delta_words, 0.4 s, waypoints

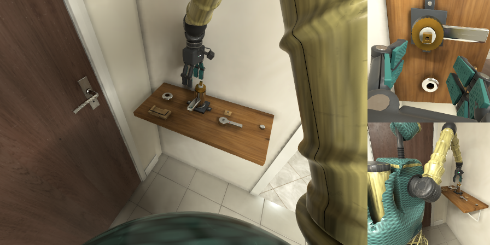R 43 431 677, 1 100 -1, -63 0 -78, 74. Base. Head -4 47. Camera 585, 0 73 68, 100 0 0

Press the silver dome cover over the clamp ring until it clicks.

R left 86 down 16 away 31 ccw 1 B500500500 E500500
